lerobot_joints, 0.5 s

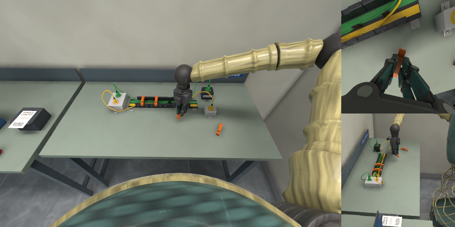R joints 107 43 62 119 94 72 117, 633 -145 79, -1 -2 -100, -72 -69 3, 13. Torso joints 622. Base. Head -8 50. Camera 127 -12 667, 64 -9 -76, -14 -99 0
{"j1.pos": 107.0, "j2.pos": 43.5, "j3.pos": 62.1, "j4.pos": 118.6, "j5.pos": 93.7, "j6.pos": 71.8, "j7.pos": 117.5, "grip.pos": 12, "t1.pos": 622.5, "forward.pos": 0.0, "left.pos": 0.0, "turn_left.pos": 0.0, "pan.pos": -7.9, "tilt.pos": 49.6}

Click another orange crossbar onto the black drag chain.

{"j1.pos": 104.0, "j2.pos": 35.9, "j3.pos": 65.8, "j4.pos": 103.1, "j5.pos": 97.8, "j6.pos": 72.5, "j7.pos": 76.3, "grip.pos": 0, "t1.pos": 623.1, "forward.pos": 0.0, "left.pos": 0.0, "turn_left.pos": 0.0, "pan.pos": -7.8, "tilt.pos": 49.6}
